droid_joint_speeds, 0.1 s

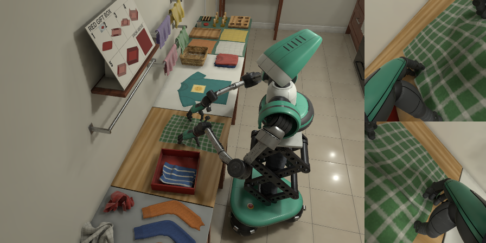R joints 45 38 -56 105 26 -70 45, 524 -107 15, 0 -2 -100, 99 17 -1, 56, tips 15 16 124, 21 84 125, 4 90 124, -13 82 122, -27 83 109. L joints 41 38 -52 106 24 -69 44, 520 107 12, 1 0 -100, -98 17 -1, 96, tips 15 13 122, 21 -106 124, 4 -112 124, -12 -106 122, -28 -105 102. Torso joints 256. Base. Camera 195 1247 1303, 22 -70 -68, -97 -25 -6

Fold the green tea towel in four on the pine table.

[-0.01, -0.01, -0.01, -0.02, -0.02, 0.02, 0.00, 0.82, 0.011, 0.104, -0.040, 0.000, -0.061, -0.018, 0.005, -0.037, -0.006, 0.000, 0.000, 0.000, 0.000, 0.000, 0.000, 0.00, 0.00, 0.00, 0.00, 0.00, 0.00, 0.00, 0.05, 0.000, 0.000, 0.000, 0.000, 0.000, 0.000, 0.000, 0.014, 0.001, 0.000, 0.000, 0.000, 0.000, 0.000, 0.000, 0.000, 0.000, 0.000, 0.00]
